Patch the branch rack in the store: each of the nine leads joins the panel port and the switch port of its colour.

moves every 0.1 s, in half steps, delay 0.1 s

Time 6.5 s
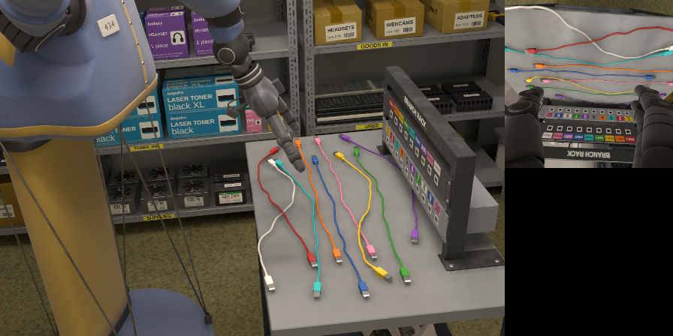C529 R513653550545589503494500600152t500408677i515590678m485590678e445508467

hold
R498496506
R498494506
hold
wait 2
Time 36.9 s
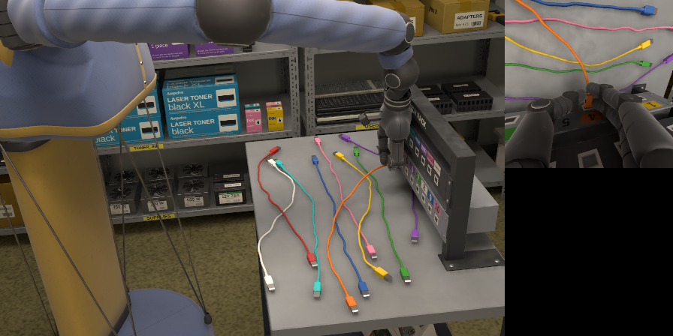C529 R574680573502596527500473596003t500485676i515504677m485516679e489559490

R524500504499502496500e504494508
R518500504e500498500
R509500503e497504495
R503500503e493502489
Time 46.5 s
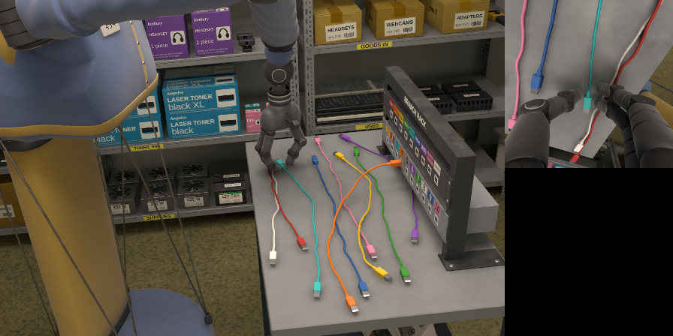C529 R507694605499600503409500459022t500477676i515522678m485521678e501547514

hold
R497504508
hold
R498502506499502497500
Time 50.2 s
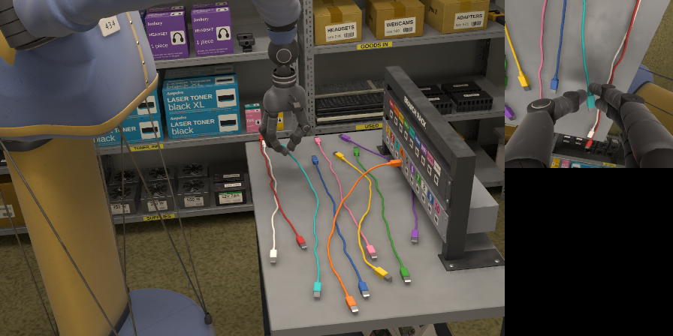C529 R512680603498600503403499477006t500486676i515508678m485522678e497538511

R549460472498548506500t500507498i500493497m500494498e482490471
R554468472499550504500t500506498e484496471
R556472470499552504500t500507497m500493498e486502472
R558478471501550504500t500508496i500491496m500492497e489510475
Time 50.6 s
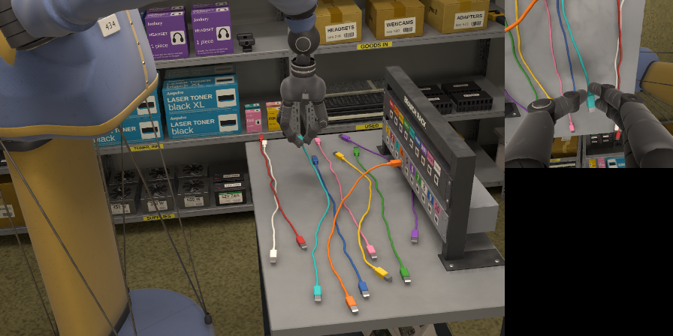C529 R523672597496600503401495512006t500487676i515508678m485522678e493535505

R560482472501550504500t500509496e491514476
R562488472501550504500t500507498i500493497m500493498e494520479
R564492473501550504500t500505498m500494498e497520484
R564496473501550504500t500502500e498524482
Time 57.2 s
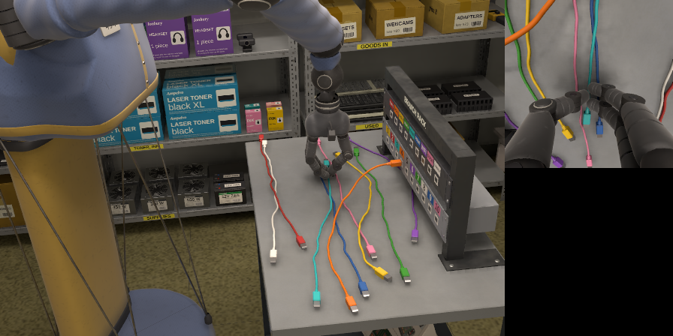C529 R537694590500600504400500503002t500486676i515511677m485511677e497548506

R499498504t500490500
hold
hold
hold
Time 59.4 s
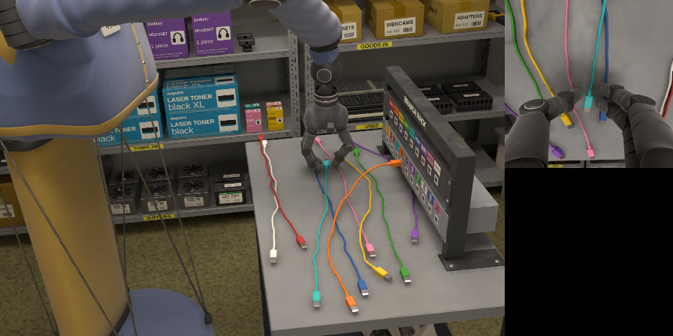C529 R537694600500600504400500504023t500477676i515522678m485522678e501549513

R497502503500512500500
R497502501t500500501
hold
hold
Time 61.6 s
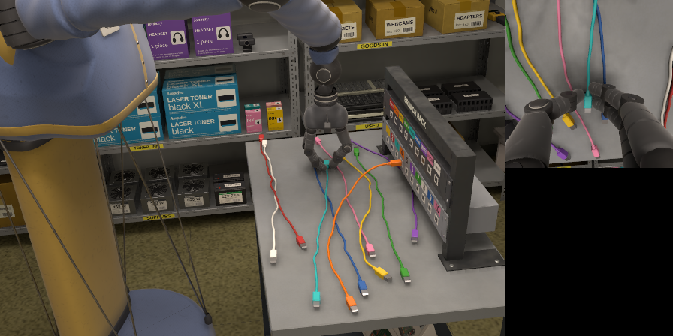C529 R537694601500600503401500512009t500481677i515508679m485517679e501550513

Rt500509497i500494497m500493498
Rt500512495i500491496m500490497
Rt500512495
hold
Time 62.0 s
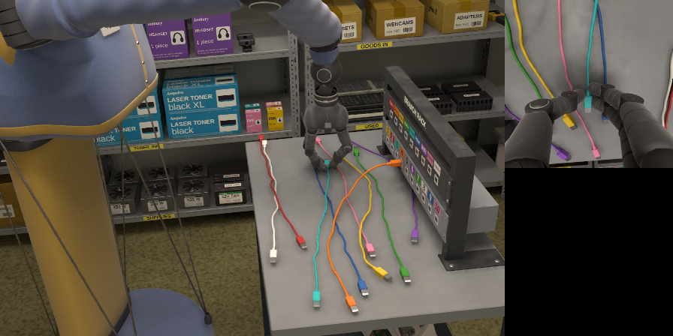C529 R537694601500600503401500512006t500483676i515507678m485515678e501551513

hold
R497500501
R497494501
R499480502
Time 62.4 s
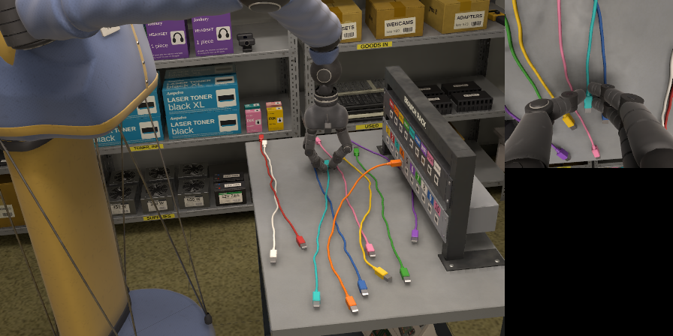C529 R537694601500600503401500511005t500483676i515507678m485516678e501551513

R500462500500502500500t500509497i500493497m500492497
R503446497500508500500t500507498i500494497m500493497
R508440494499516502500
R515438488501528504500e486470485
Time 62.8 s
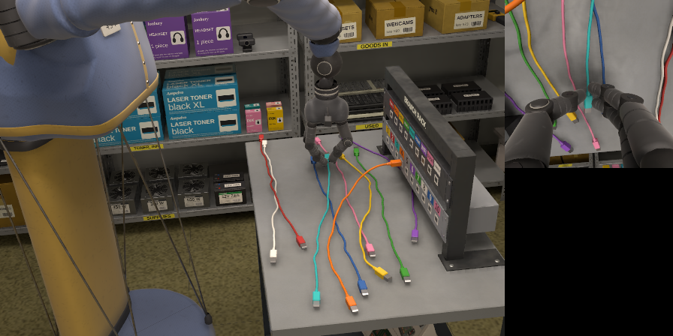C529 R537688600500600504401500514005t500484676i515507678m485516679e500547511

R522440484500540506500
R529444478502548507500
R530450472502552507500i500493497m500492497
R536458462502552507500t500509497i500492497m500491497
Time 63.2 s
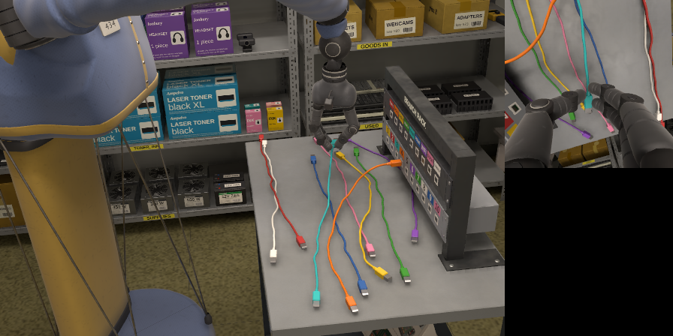C529 R542676597498600505408496539006t500484676i515507678m485516679e496541507

R539468460503552505500t500510496i500491496m500490496
R542482457503552505500e486514468
R545494460504552506500t500510496e490522473
R551508469504552506500e498534482
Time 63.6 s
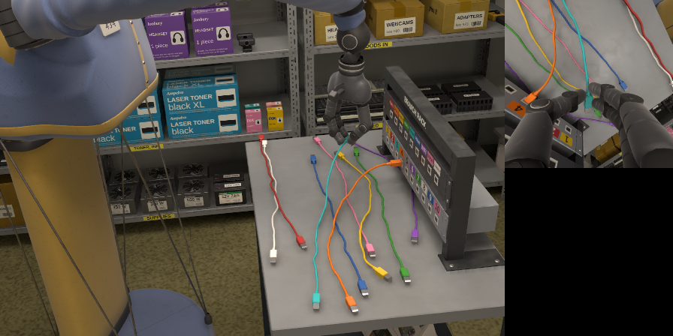C529 R550669588496600508429491570005t500484676i515507678m485516679e493542500

R554520482505552504500e504544489
R550528496506552502500
R542530501506550502500
R528530503504546501500
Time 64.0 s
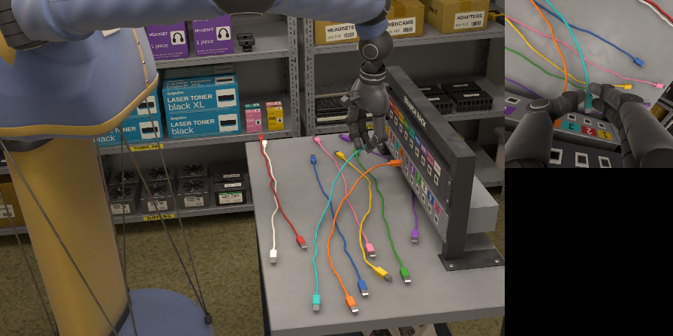C529 R561673583496599514461486591005t500484676i515507678m485516679e493550497

R518526504504540501500
R509518503504528499500
R506512502503518499500t500507497i500494497m500492497
R501506503
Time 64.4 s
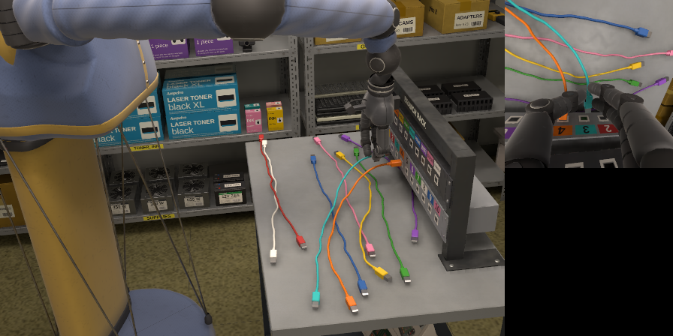C529 R566679583499598518488482598005t500484676i515507678m485516679e493558495

R501502504
hold
R499498502
R497498501
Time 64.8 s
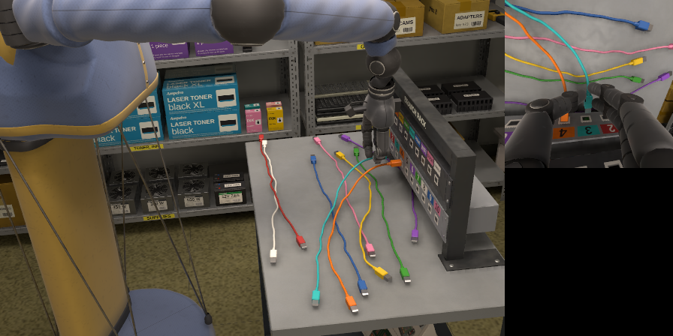C529 R566680583500598518491482598005t500484676i515507678m485516679e493560495

hold
R497498501500502500500
hold
hold
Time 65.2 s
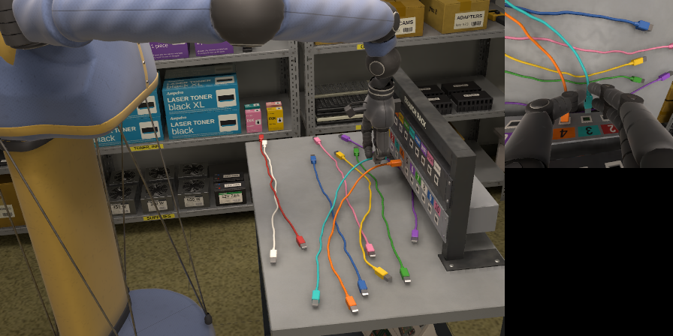C529 R566680583500598518492482598005t500484676i515507678m485516679e493560495

R508496503505508504500
R516494503510514508500
R516494501509510505500
R512496502504504501500
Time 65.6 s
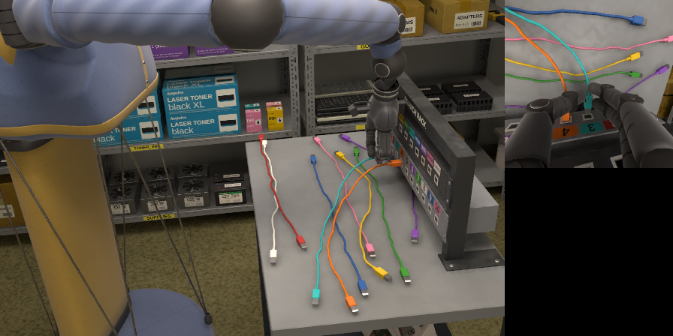C529 R568680583499598522498478598005t500484676i515507678m485516679e493562494

R507498504
R504498506
R505498504
R506498502e505494510
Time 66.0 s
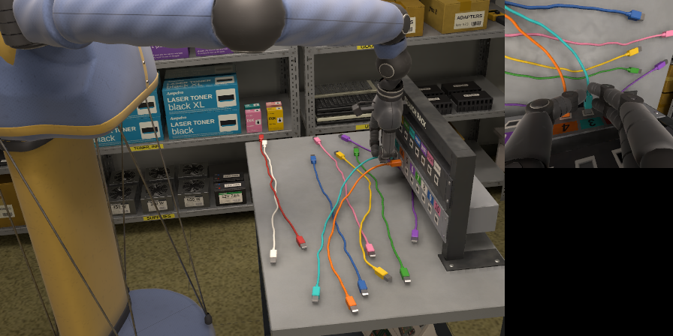C529 R570680583498597523499476597005t500484676i515507678m485516679e493563495

Rt500506498i500495498m500493497e505494510
R506496502t500507498i500494498m500492497
Rt500508497m500491497
Rt500509496i500493497
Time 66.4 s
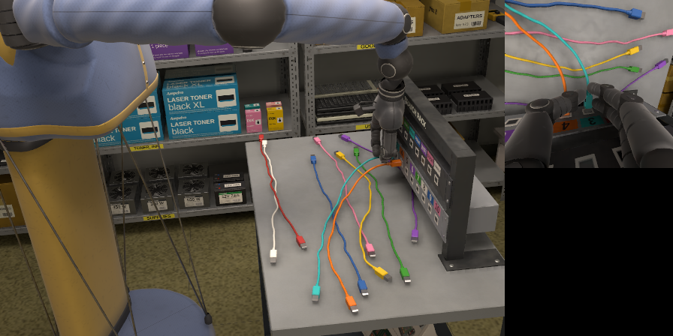C529 R571680583498597523499477597005t500484676i515506678m485516679e493561496

Rt500510496i500492497m500490496
hold
Rt500512495i500491496m500488495
R506496502t500514494i500490495m500486495
R508496503i500489495
R511496504497500497500t500514494
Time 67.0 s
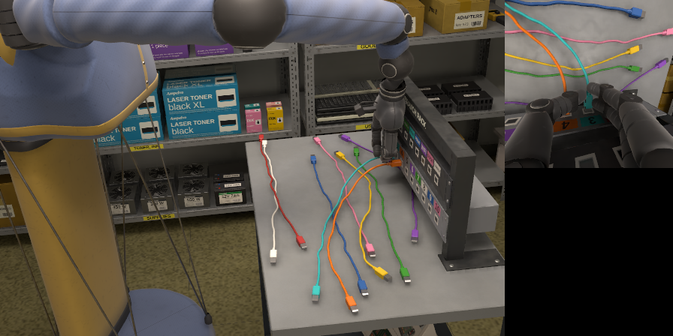C529 R572680583498597523499477597004t500484676i515505678m485516679e494561496

R515496505495500496500
R518496504496500494500
R520498504496502494500
R521498505494502494500
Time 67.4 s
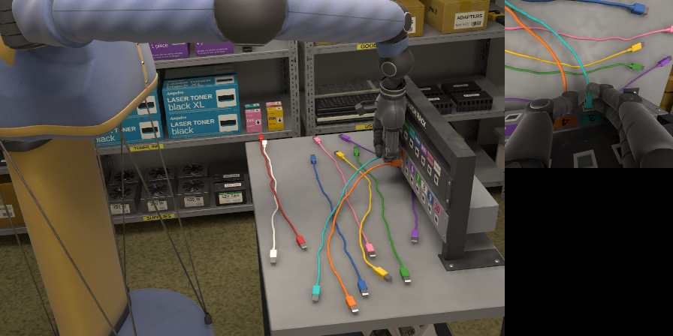C529 R573680583500598521499479598004t500484676i515505677m485516679e494561497

R523498506
R523498506497500497500
R524498504
hold
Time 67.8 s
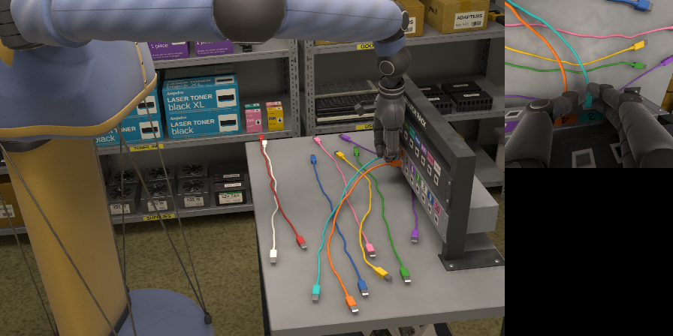C529 R573680583502598520497480598004t500484676i515505677m485516679e495561498

R521498505
R515498505
R507498504
R499498504
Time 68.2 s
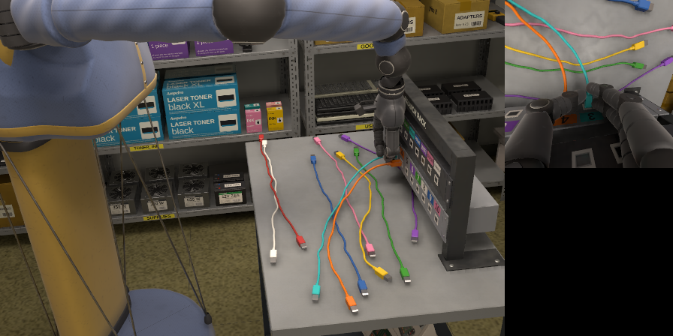C529 R573680583502598520497481598004t500484676i515504677m485516679e495561498

R492498504
R492498504498502499500
hold
hold
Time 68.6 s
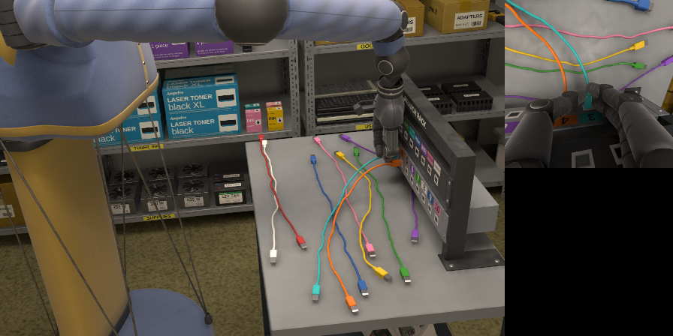C529 R573680584503598519498481598003t500484676i515504677m485516679e494560497

R495496503500500500500
hold
R496496501
hold
Ri500492496m500487495
Rt500507497i500500498m500493496
Rt500497499i500512500m500502498
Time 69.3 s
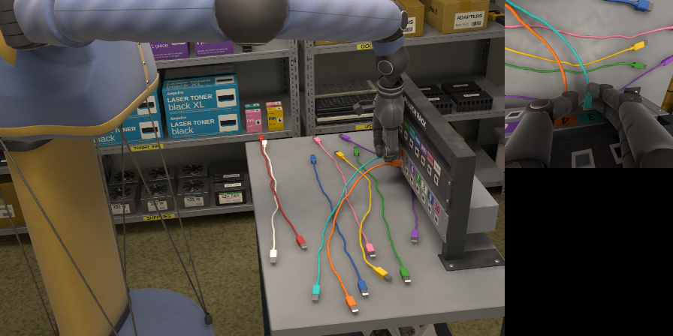C529 R573680583503598519498481598003t500484676i515504677m485516679e494560497

Rt500493501i500516501m500505499
Rt500492501i500516502m500505500
Rt500493501i500509501
Rt500494501i500503500
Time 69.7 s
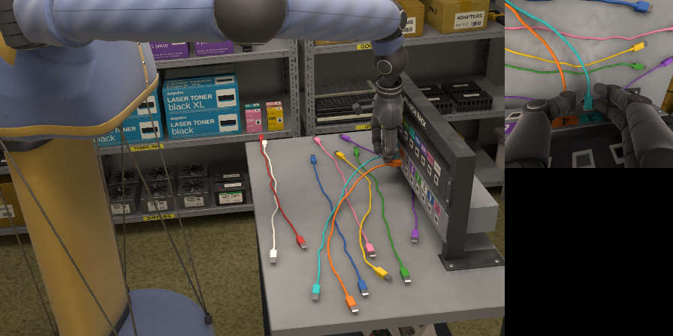C529 R572679583503598519498481598017t500480676i515519678m485520678e494560496

hold
Rt500495502
Rt500494502
hold
R498496499
R496490501
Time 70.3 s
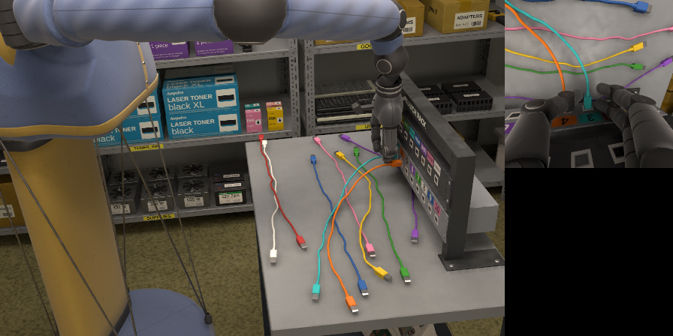C529 R572679584503598519498481598022t500478676i515522678m485522678e494560497

R494480500
R489468501498498499500t500496501
R483458501498490499500t500499500
R473456504498478499500t500503499
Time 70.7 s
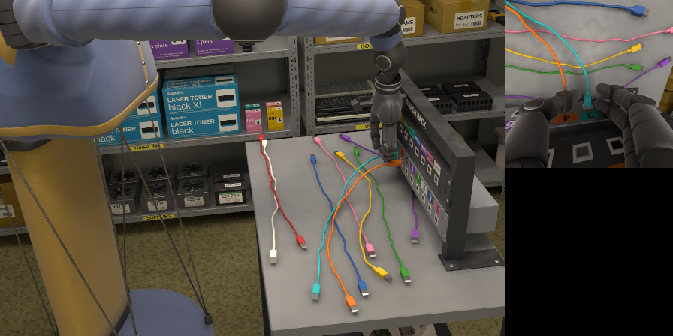C529 R571676583503598519498482598026t500473678i515522678m485522678e493558495

R465462509496462501500t500504499
R462472519494450500500e507460523
R465482535494444498500e515464537
R469490542494442498500e519468544
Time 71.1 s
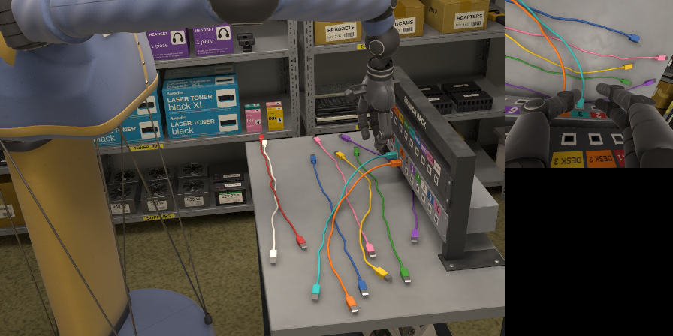C529 R565669585499599516474484595023t500476677i515522678m485522678e492550497

R471494549494440498500
R473498548494442498500
R475500551497442497500
R476502551497442497500
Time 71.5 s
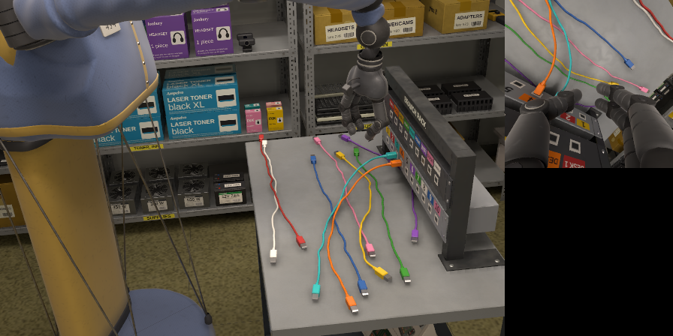C529 R559668593495599511437488576023t500476677i515522678m485522678e496544506

R477510549497442497500e519478555
R478518547497440495500e519484555
R480524542497440495500
R483534537497442495500
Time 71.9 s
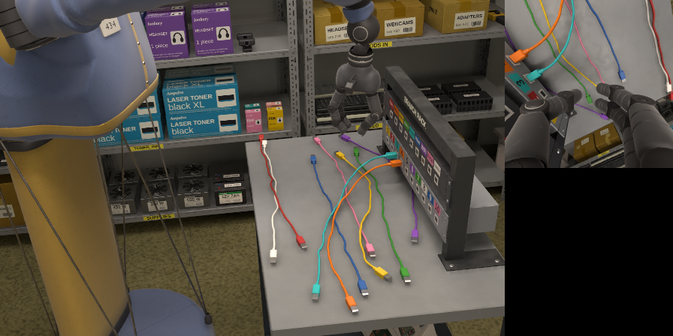C529 R555670603494600507410492543023t500476677i515522678m485522678e500539517

R487540527498442493500
R489544520500442494500
R491542514500442494500e511508525
R494538511502444494500e509504524
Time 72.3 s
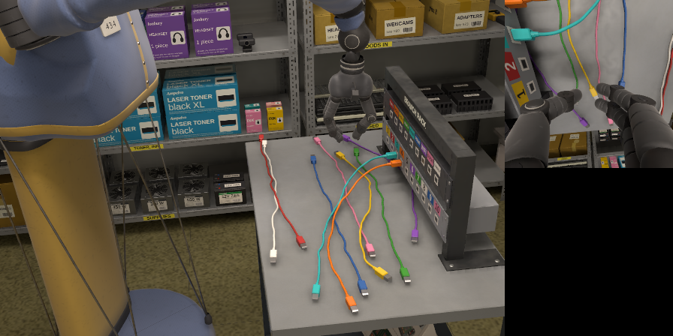C529 R552678609496600503400496502023t500476677i515522678m485522678e503539525

R496530507502448494500
R499522504501458496500
R499516502501472496500
R499510504501484498500
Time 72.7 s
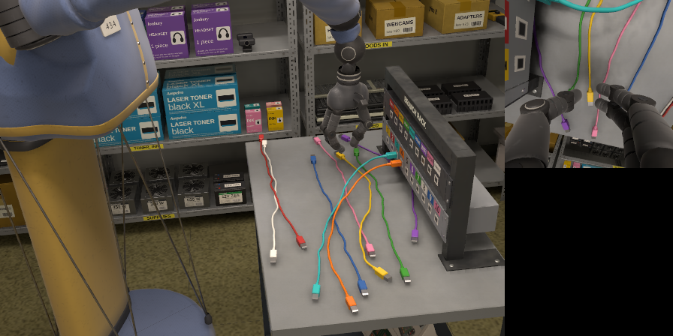C529 R551685610498600503405499468023t500476677i515522678m485522678e505539529

hold
hold
R497498501
hold
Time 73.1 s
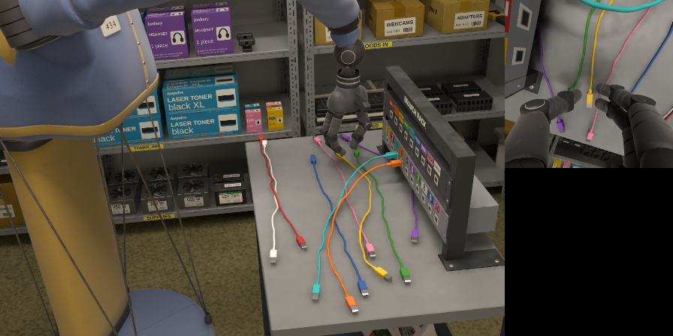C529 R552687610498600503409500459023t500476677i515522678m485522678e505540530

hold
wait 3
R501498504
hold
hold
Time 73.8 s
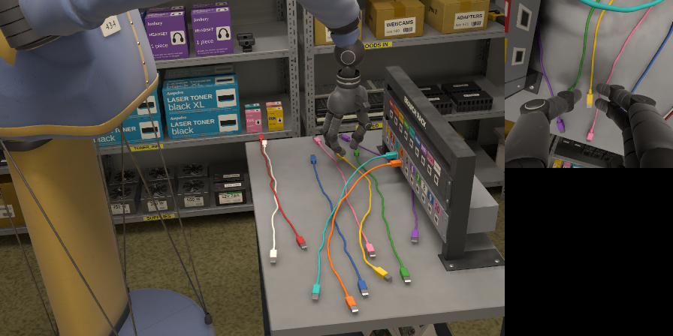C529 R552687610498600503409500459023t500476677i515522678m485522678e505540529

hold
R498500499t500505500i500495500m500495500
R499502497
R502504494t500501500i500499500m500499500
R502506494t500504499i500497499m500496499
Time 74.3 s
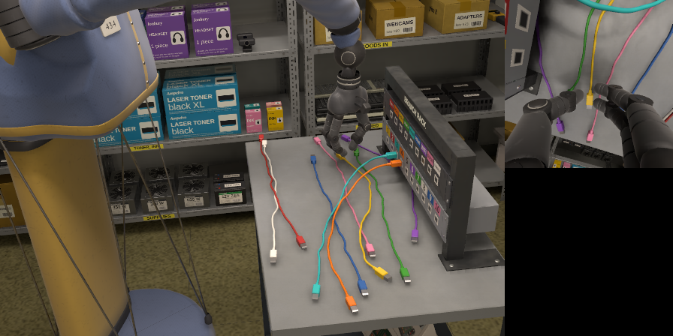C529 R552688610498600503409500459015t500480677i515518678m485518678e505540529

R502506494t500501500i500499500m500498500
R502506494t500503499i500498500m500497499
R502504494t500500501m500500501
R501506496m500501500
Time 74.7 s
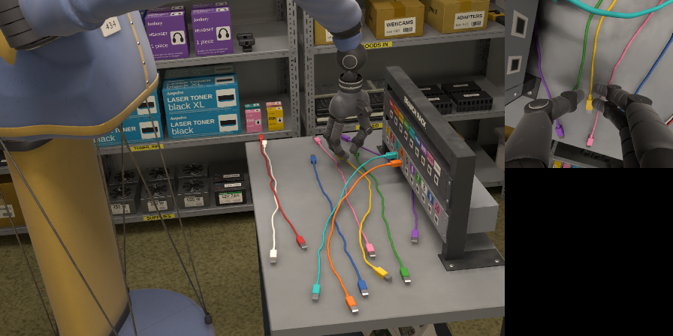C529 R553690608498600503409500459012t500482676i515517678m485516678e505541529

R501508498t500499500
R497510501
R497508503
R499508504
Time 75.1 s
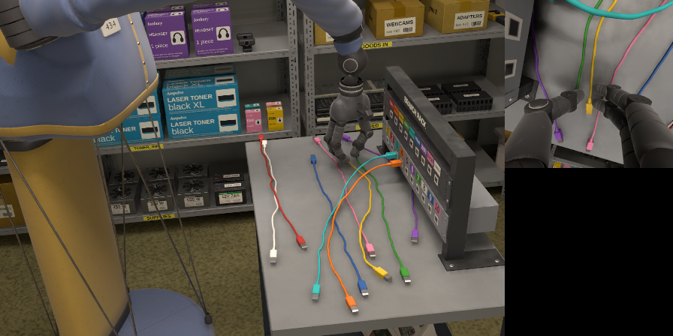C529 R553692607498600503409500459012t500482676i515516678m485517678e505543528

R499510502
R499510502
R499508502
hold
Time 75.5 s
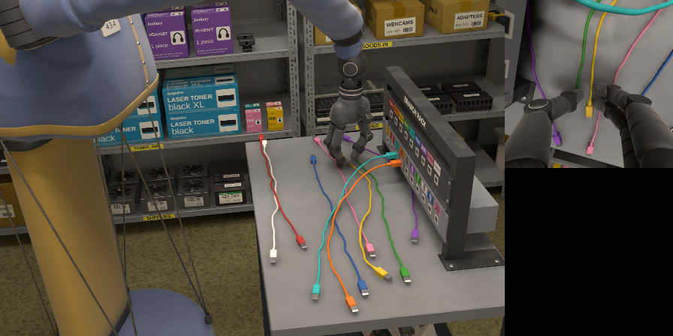C529 R553694607498600503409500459013t500482676i515516678m485517678e506545528

hold
Rt500500501
hold
R495498503t500494501i500505500m500505500
